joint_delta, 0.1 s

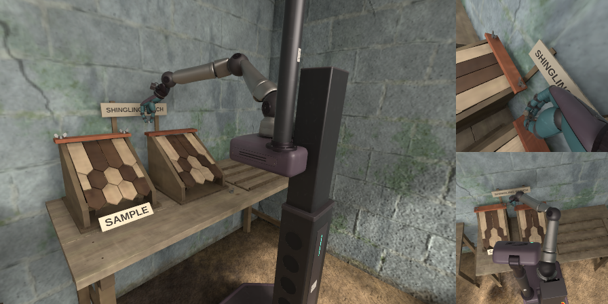R joints 18 60 59 67 -54 40 8, 721 182 1129, 2 1 -100, 86 52 2, 11, tips 15 33 125, 24 58 125, 6 60 125, -10 43 56, -22 42 51. Torso joints 816. Base. Camera -386 706 1264, 68 -69 -25, -71 -71 4

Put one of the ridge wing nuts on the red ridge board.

R504532502461504502455489t502514496i498494498m500492497r500500500l500500500 B500500500
